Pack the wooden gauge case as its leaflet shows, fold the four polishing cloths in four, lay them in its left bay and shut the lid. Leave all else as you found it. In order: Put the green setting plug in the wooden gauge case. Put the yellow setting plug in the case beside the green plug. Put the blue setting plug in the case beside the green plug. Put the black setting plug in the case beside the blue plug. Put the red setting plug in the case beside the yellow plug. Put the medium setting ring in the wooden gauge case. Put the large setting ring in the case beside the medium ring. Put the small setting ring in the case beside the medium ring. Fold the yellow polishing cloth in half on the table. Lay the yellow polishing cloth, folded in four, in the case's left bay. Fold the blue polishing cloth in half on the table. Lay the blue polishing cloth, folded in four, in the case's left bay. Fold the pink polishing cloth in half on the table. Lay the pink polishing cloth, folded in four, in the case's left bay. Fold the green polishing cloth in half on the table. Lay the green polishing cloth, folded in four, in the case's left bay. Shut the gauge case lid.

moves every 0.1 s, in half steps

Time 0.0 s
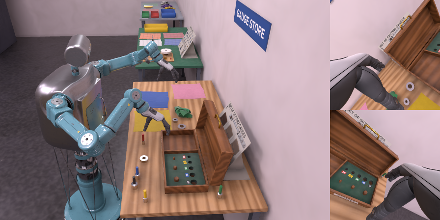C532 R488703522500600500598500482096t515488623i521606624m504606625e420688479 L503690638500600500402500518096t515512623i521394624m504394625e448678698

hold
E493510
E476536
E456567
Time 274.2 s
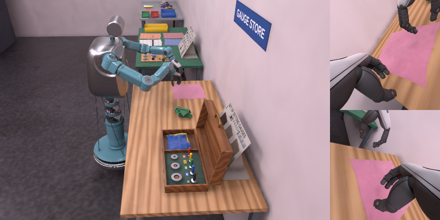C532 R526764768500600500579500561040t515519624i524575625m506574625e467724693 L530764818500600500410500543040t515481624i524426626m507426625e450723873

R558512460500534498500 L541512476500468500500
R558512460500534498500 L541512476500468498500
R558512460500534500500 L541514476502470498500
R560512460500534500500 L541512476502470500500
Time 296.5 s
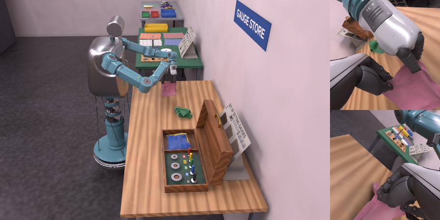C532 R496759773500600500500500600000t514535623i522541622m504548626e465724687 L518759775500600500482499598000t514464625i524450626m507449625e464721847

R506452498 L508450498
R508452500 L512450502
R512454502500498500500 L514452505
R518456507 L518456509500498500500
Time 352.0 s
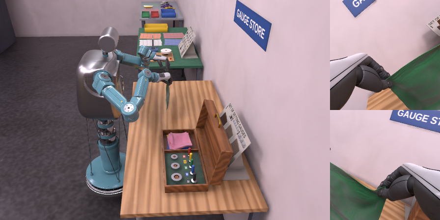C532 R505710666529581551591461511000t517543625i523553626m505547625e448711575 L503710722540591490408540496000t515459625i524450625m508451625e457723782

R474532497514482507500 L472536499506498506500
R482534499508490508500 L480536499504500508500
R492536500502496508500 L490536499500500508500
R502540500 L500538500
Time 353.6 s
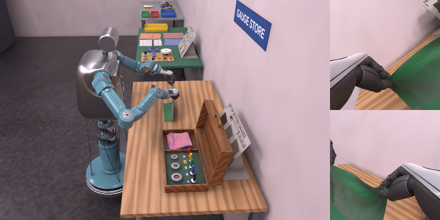C532 R517738667519580558592465517000t517543625i523553626m505547625e444723576 L514739723534594493406534496000t515459625i524450625m508451625e447734786

R534530502 L534530502
R534528502 L534530502
R534530502 L534532502
R534528502 L534530502
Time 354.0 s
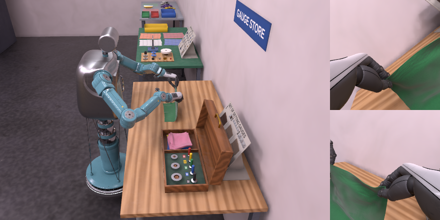C532 R525745667519580558592465517000t517543625i523553626m505547625e446724580 L522747723535594492406534496000t515459625i524450625m508451625e447736785

R532530500 L534530502
R532530502 L534530502
R534530502 L532530502
R534528502 L532530502
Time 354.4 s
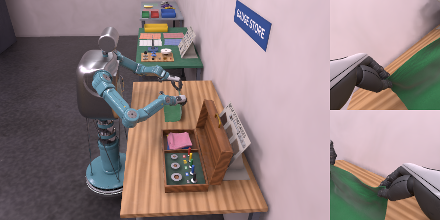C532 R532751667519579558592465517000t517543625i523553626m505547625e449726583 L529753723535594492406534496000t515459625i524450625m508451625e447737783

R532528500 L532528502
R524522501 L526522499
R516514501 L516512501
R508506500 L508504500
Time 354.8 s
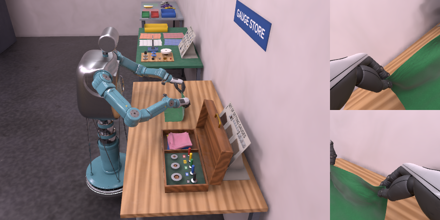C532 R537756667519580558592465517000t517543625i523553626m505547625e452727587 L535758723535594492406534496000t515459625i524450625m508451625e448737781

hold
L500500500
hold
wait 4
R492502498498498498500 L492502500500500498500
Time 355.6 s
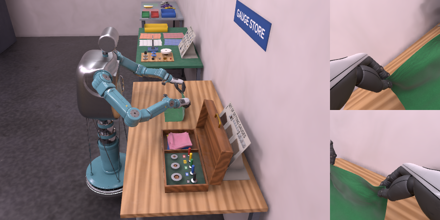C532 R537756667519580557592465517000t517543625i523553626m505547625e452727587 L535758724535593492406535496000t515459625i524450625m508451625e448737781

R484504497496494494500 L484502499502500496500
R476506497495488490500 L476506499502500492500
R470508498493484486500 L470508498503498490500e481512513
R468510498493484486500 L468510498503498490500
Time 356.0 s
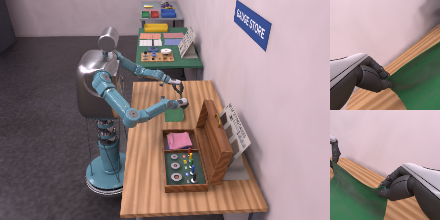C532 R533757667521580556588460525000t516543625i523553626m505547625e449726584 L531759723540592494408539496000t515459625i524450625m508451625e445740783

R468510498493484486500 L468510498505500490500
R468512496493486486500 L468512498505500490500
R466514498493488486500 L466514498503498490500
R466518498491488485500 L466516498503498490500
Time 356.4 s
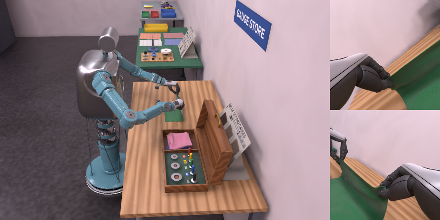C532 R526760666524581554580453536000t516543625i523552626m505547625e446726580 L524761723546589496411546496000t515459625i524451625m508451625e439743784

R466518498491488485500 L466516498503498490500
R468518498493488486500 L468516498503500490500
R468516498493488486500 L468518498503500490500
R470518498493490486500 L470518498503498490500
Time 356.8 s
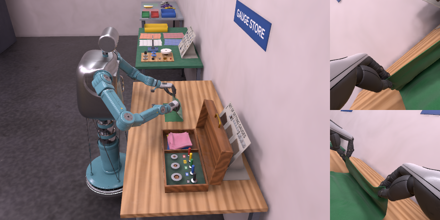C532 R520764666528581551571447546000t516543625i523552626m505547625e441727577 L517764723553585498415553497000t515459625i524451625m508452625e433747786

R472520497493490486500 L472520499503498490500
R472522497495490486500 L474520499502498492500e478510505
R472522497497492488500 L474522499502500494500
R474524499497494490500 L474522499502498494500
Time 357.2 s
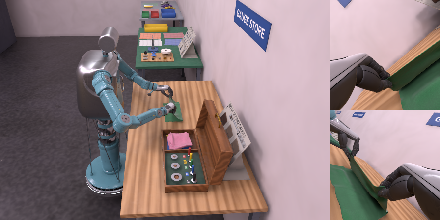C532 R514768665533580550562442552000t516543625i523552626m505547625e437730576 L512768722558582499418558497000t515459625i524451625m508452625e428750786

R476524499497494490500 L474524499502498494500
R474524499497494488500 L476524501502498494500
R474526497497494488500 L476526501502500494500
R474526499497494488500 L476526499502500494500
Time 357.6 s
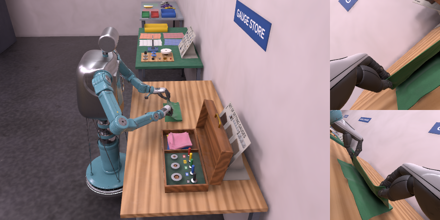C532 R509773665538578549555438556000t516543625i523552626m505547625e432733576 L507773722561579501421561497000t515459625i524451625m508452625e423753786

R478524499499494490500 L478524499502498494500
R482520499498496492500 L482518499502498496500
R488512497498498494500 L488512499502500496500
hold
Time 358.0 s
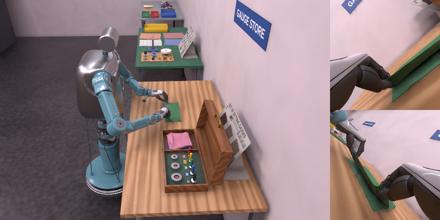C532 R505777665541577549550436558000t516543625i523552626m505547625e428736576 L503777722564577503423564497000t515459625i524451625m508452625e419754786

R498502500
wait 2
L500500502
Rt501519492i498490495m500492495 Lt502480492i497509496m498508496
Rt500505496i500502499m501503498 Lt501493496i500497500m499498498
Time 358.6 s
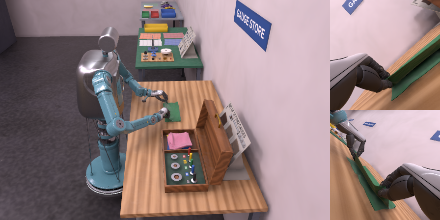C532 R505777665541577549549436558000t517543625i524553626m506548625e428736576 L503777722564577503423564497000t516459625i524450626m508452625e419754786

Rt499490499i500510499m501514500 Lt500509499i501488500m499486500
Rt498484500i500512500m500514500 Lt500514500i500485501m499483501
Rt497481501i499512499m499518501 Lt499517501i500485500m499482501
Rt499489501i500507500m499510501 Lt499510501i499491500m499491501
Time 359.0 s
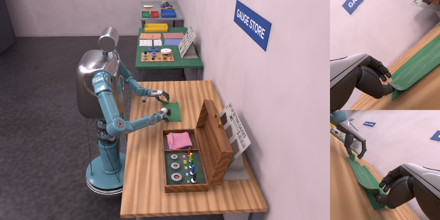C532 R505777665541577549549436559022t515528624i524566625m506565625e428736576 L503777722564577503423564497022t515472624i524434626m507434625e419754786

Rt500496500i500502500m500504500 Lt500503500i499497499m499497500
Lm500501500
Rt500501500
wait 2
R494498494 L490498499
R489498485 L476496501
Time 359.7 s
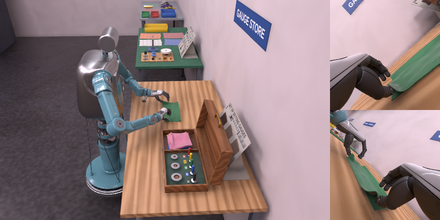C532 R504777665541577549549436559024t515527624i524566626m507566625e427736575 L502777722564577503423564497024t516473624i523433625m506433625e418754786

R483496477500498500500 L464494504500498500500e485498513
R479494471t500497500i500503500m500503500 L458490506500498502500t500503500i500497500m500497500
R477490471 L464482506500504508500
R479486475498500502500 L472472509499512514500
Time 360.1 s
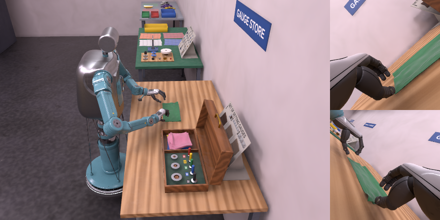C532 R500776659541577550549436559028t515525624i524568626m507568625e423732571 L494775723562578502422562498028t515475624i523431625m506431625e415753789

R483480481492500506500 L483464511499518520500
R489472485487500511500 L493460512501520526500t500503500i500498500m500498500
R491468489483500513500 L505462512505524526500t500506500i500494500m500494500
R494466492483500513500t500498500i500502500m500502500 L515466513507528524500
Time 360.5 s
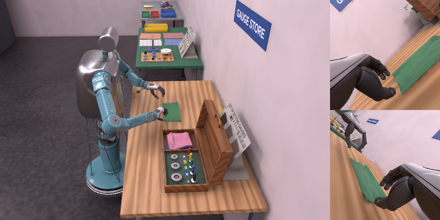C532 R497771656536583543553444564030t515524624i524569626m507569625e424724566 L492768725548587495413549510034t515478624i524429625m506429625e419745798

R498466494481498515500t500494500i500506500m500506500 L523472513507528522500
R504466496479498517500 L529474514507528522500
R508468498479498517500e546442500 L529476514509528522500
R510470501479498519500 L529476514509530522500
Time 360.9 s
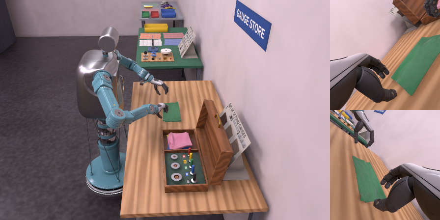C532 R497764654525592531558460571041t515519624i524575626m507575625e432712564 L497762728533594493411533531041t515481624i524425625m506425625e427733805

R510468503477498519500 L529478514507530522500e537438520
R510468505477496519500 L529476512507528522500e535442514
R512468505477496517500 L529476512507528522500e536448504
R512470503479498517500 L528478509507526520500e534458498
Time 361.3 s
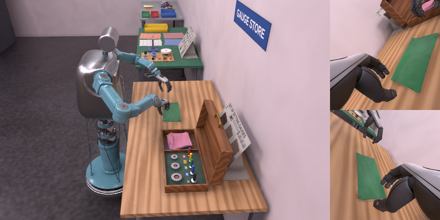C532 R499758654512598515560480577042t515519624i524575626m507575625e441705567 L502757731516599493416517551041t515481624i524425625m506425625e435721808

R508478502483498513500 L522484507505520516500
R506486502490498507500 L512490505503514512500
R502492500496500504500 L504494502
L502498500
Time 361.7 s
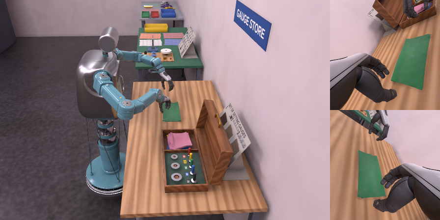C532 R500755654505600507560491579042t515519624i524575626m507575625e445702570 L505755732507600495421508560041t515481624i524425625m506425625e440717807

R500500500
hold
hold
R501504512498494500500 L507504490500508500500
R503508524496486500500 L517508479502518500500
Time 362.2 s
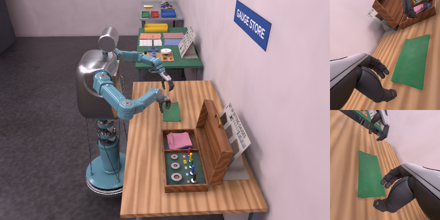C532 R500755655505600507559492580042t515519624i524575626m507575625e446703571 L506755731507600495422508562041t515481624i524425625m506425625e440717806

R506514536496480502500 L528512467502526502500
R506518546496474502500 L534514458504530502500
R505518550496472502500 L536514454504534502500
R505518550496472502500 L536514454504534502500
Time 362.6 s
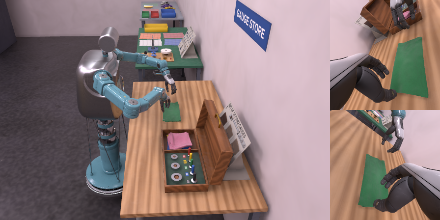C532 R501758664503600504545495589042t515519624i524575626m507575625e454705578 L512758723504600496437505577041t515481624i524425625m506425625e449718798

R505518550496472502500 L536516456504534502500
R505520552496472502500 L536516456504534500500
R505522556494472502500 L537518452504534502500
R505522558494474502500 L537518450504534502500
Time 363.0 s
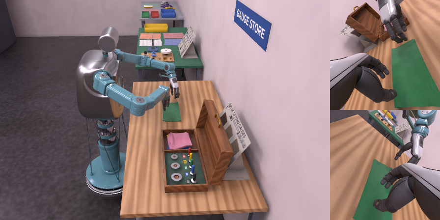C532 R502763675501600501526499597042t515519624i524575626m507575625e462708589 L520761714501600498458502591041t515481624i524425625m506425625e458718784

R503524556498476500500 L531522446504532500500
R503526556500480500500 L523524441502530500500
R503532556500482500500e523516557 L511530435502528500500
R503540556500482500500e519518557 L503538434500524498500
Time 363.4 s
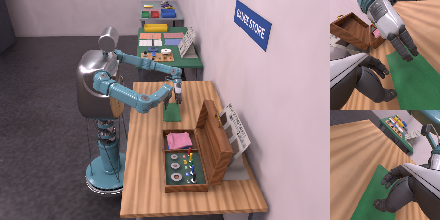C532 R503768687500600499510501599042t515519624i524575626m507575625e468711601 L525767701500600500479500598041t515481624i524425625m506425625e465718766

R502548540 L501552450500516498500
R501554522500496500500 L500562468500510500500
R500546508 L501554484
R500532502 L500536494
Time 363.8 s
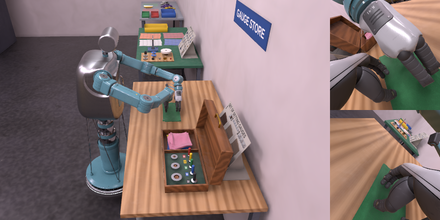C532 R503779693500600499505501600042t515519624i524575626m507575625e469717609 L525778693500600500488500599041t515481624i524425625m506425625e465721755

R500516500 L500518500
hold
hold
hold
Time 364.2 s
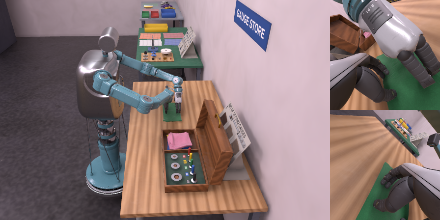C532 R503781693500600499505501600042t515519624i524575626m507575625e469718609 L525780693500600500488500599041t515481624i524425625m506425625e465722754

hold
R500502500 L500504500
R500506500 L500508500
R500506500 L500510500
R500504500 L500508500
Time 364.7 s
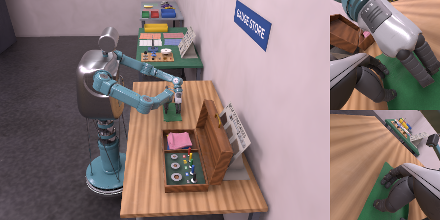C532 R503781693500600499505501600042t515519624i524575626m507575625e469718609 L525782693500600500488500599041t515481624i524425625m507425625e465723753

R500504500 L500508500
R500506500 L500510500
R500508498
Rt500504500i500497500m500497500 Lt500496500i500502500m500502500
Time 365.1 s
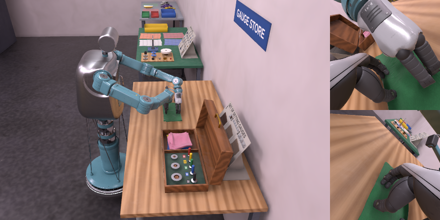C532 R503781693500600500505500600042t515518624i524575625m507575625e469718609 L525782693500600499488501599042t515482624i523425625m507425625e465723753

R500508498t500506500i500495500m500495500 Lt500494500i500504500m500505500
hold
Rt500505500i500495500m500495500 L500510502i500504500m500505500
Rt500505500i500495500m500495500 Lt500495500i500504500m500505500
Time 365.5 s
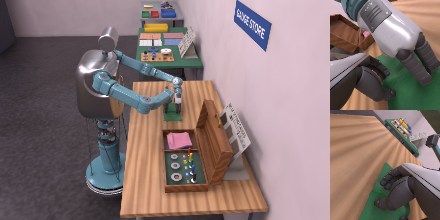C532 R503781693500600500505500600032t515523624i524571626m507570625e469718609 L525782693500600500488500599034t515479624i523429625m507430625e465723753

Ri500495500m500495500 Li500504500
R500510498t500505500i500494500m500495500 Lt500495500i500504500m500505500
Rt500505500i500494500m500495500 Lt500495500i500504500m500505500
Rt500505500i500494500m500495500 Lt500495500i500504500m500505500
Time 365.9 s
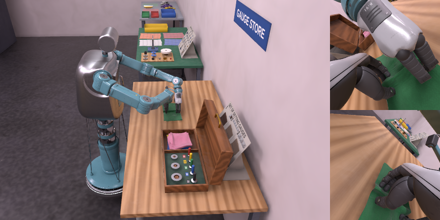C532 R503781693500600500505500600024t515526625i524565626m507565625e469718609 L525782693500600500488500599027t515476625i523433625m507435625e465723753

R500508498t500506500i500494500m500495500 L500508502t500494500i500504500m500505500
Rt501506500i500494500m500495500 Lt500494500i500504500m500505500
Rt500506500i500494500m500495500 Lt500494500i500504500m500505500
Rt500506500i500494500m500495500 L500510502t500494499i500504500m500505500
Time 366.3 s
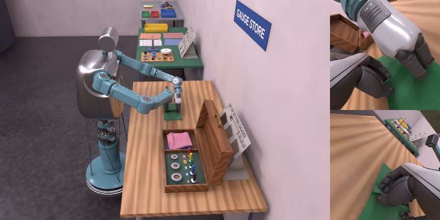C532 R503781693500600500505500600011t515532625i524558626m507558626e469718609 L525782693500600500488500599016t515471625i523439625m507441625e465723753

R498510498t500507500i500494500m500495500 Lt500493499i500504500m500505500
Rt500507500i500493500m500494500 Li500504500m500505500
Rt500508499i500493499m500494500 Li500504500m500505500
Rt500503499i500493498m500494499 Lt499495500i500504500m500506500
